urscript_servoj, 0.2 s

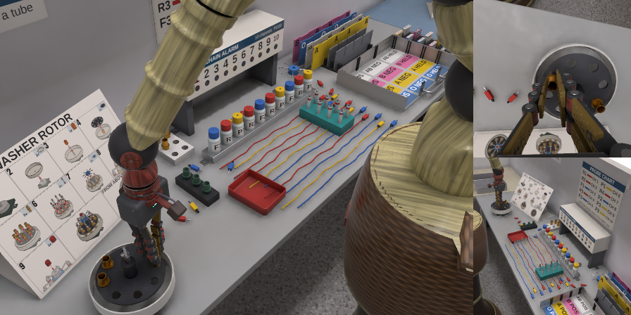R joints -27 30 36 84 0 30 35, 553 262 125, 0 0 -100, 14 99 0, 15. Torso joints 411. Base. Camera 175 729 871, 29 -70 -65, -93 -38 0
servoj([-0.4627, 0.5156, 0.6353, 1.4576, 0.0024, 0.5239, 0.6046])
rq_move(226)
set_torso([0.411])
set_base([0.000, 0.000, 0.0000])

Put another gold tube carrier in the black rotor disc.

servoj([-0.4631, 0.5180, 0.6367, 1.4565, 0.0031, 0.5226, 0.4301])
rq_move(239)
set_base([0.000, 0.000, -0.0002])
